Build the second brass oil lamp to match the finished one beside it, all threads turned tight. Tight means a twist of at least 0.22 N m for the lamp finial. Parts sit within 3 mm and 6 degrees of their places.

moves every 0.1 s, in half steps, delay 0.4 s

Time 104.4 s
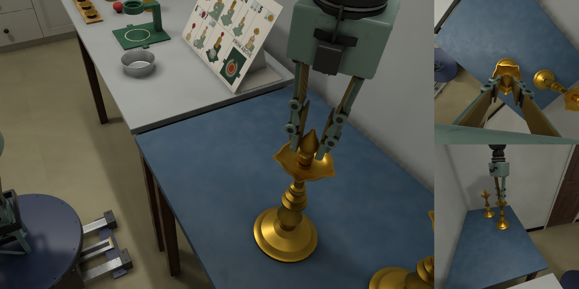C544 R545607363500600500586500448031e447462389

R500500500500586500500
R500500500500580500511
R500500500500550500500
R500500500500518500500
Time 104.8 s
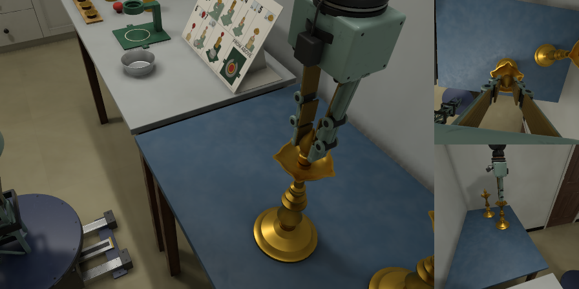C544 R545607363500600500540500408031e447462389

hold
hold
hold
hold
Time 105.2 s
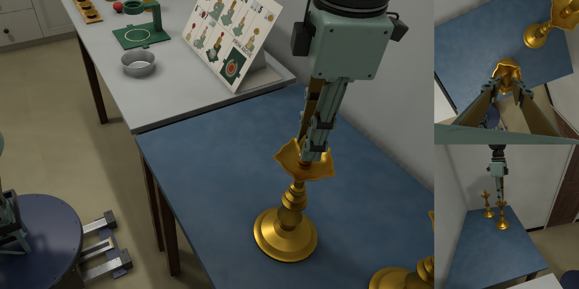C544 R545607363499600500495500400037e447462389

hold
R500500500500466500500
R500500500500432500500
R500500500500414500500
R500500500500414500500
R500500500500414500500
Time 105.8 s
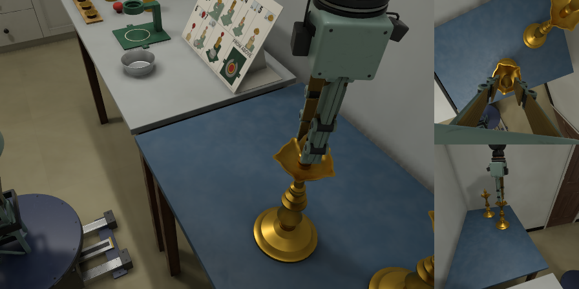C544 R545607363499600500495500400043e447462389

R500500500500414500500
R500500500500414500500
R500500500500414500500
R500500500500414500500
